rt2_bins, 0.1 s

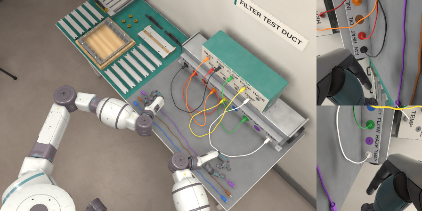R 824 -296 105, 17 -86 -48, 99 15 8, 10, tips 21 37 153, 23 80 155, 9 54 93. L 831 279 82, 19 87 -45, -98 20 -3, 10, tips 21 -36 153, 23 -79 155, 9 -54 93. Base. Camera 546 -370 1479, 18 37 -91, 75 -65 -12

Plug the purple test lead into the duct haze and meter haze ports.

0 127 125 118 129 126 119 234 128 128 128 128 128 128 128 128 128 128 134 124 126 125 138 233 128 128 128 128 128 128 128 128 128 128 128 128
